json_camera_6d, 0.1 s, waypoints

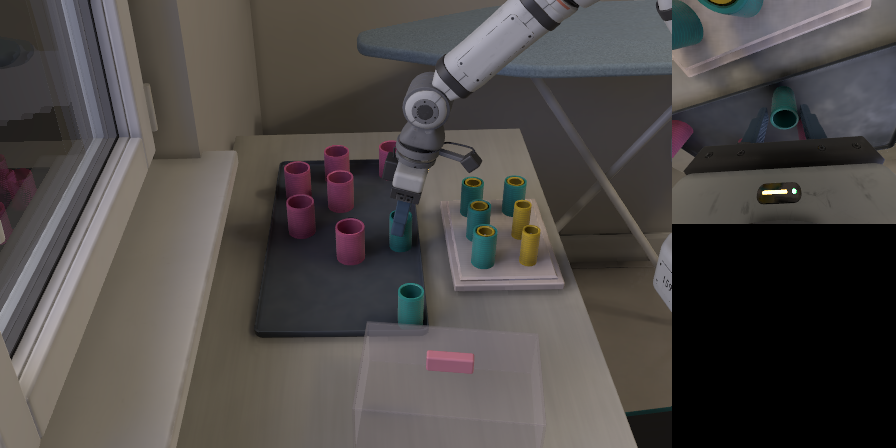R 109 -8 1339, -14 79 60, -24 56 -80, 46. Camera 821, -4 -82 -57
{"arm": {"position": [0.109, -0.008, 1.339], "rotation": [0.962, 0.250, -0.109, -0.235, 0.558, -0.796], "gripper": 0.046}}

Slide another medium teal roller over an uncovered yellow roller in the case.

{"arm": {"position": [0.108, -0.006, 1.339], "rotation": [0.962, 0.251, -0.108, -0.235, 0.558, -0.796], "gripper": 0.046}}
